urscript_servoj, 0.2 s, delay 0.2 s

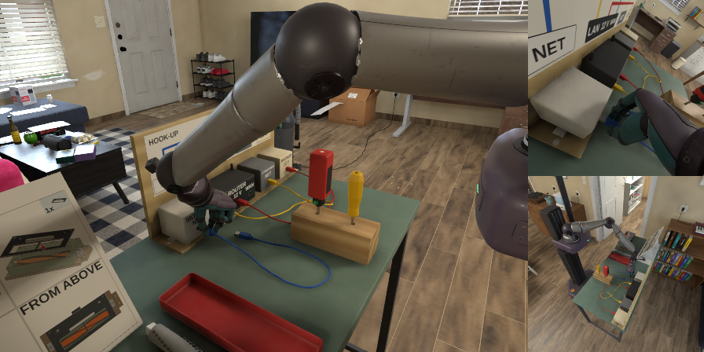R joints -39 85 -39 57 4 52 121, 659 95 804, 16 1 -99, 1 -100 -1, 9, tips 15 33 124, 23 57 125, 6 57 125, -10 44 56, -22 41 51. Torso joints 777. Base. Camera 160 583 1261, 52 -74 -43, -82 -57 -2
servoj([-0.6782, 1.4864, -0.6737, 1.0030, 0.0642, 0.9116, 2.1040])
rq_move(230)
set_thumb([0.015, 0.033, 0.124])
set_index([0.023, 0.057, 0.125])
set_middle([0.006, 0.057, 0.125])
set_ring([-0.010, 0.044, 0.056])
set_little([-0.022, 0.041, 0.051])
set_torso([0.777])
set_base([0.000, 0.000, 0.0000])

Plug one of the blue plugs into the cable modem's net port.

servoj([-0.6571, 1.5020, -0.6737, 0.9519, 0.0624, 0.9349, 2.0956])
rq_move(255)
set_thumb([0.016, 0.045, 0.121])
set_index([0.022, 0.051, 0.123])
set_middle([0.006, 0.051, 0.122])
set_ring([-0.010, 0.043, 0.056])
set_little([-0.021, 0.041, 0.051])
set_base([0.000, 0.000, 0.0002])
